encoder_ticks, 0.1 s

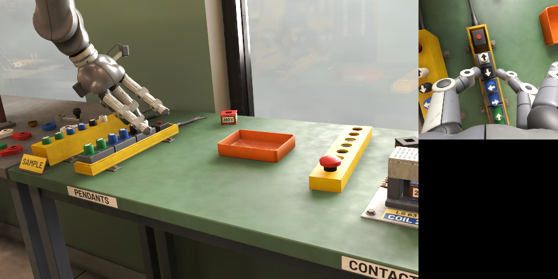R joints -26 47 16 122 78 -33 55, 516 277 85, 46 -1 -89, 8 -100 5, 32, tips 0 -29 175, 30 125 157, 0 26 178, -30 123 158. Torso joints 924. Base. Camera 97 -714 371, 51 79 -32, 82 -57 -10
1757,2579,2230,3431,2931,1667,2677,32,0,-29,175,30,125,157,0,26,178,-30,123,158,924,0,0,2048

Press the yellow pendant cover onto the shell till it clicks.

1749,2517,2223,3449,3009,1695,2593,32,0,-29,175,30,124,158,0,26,178,-30,124,158,924,0,0,2048
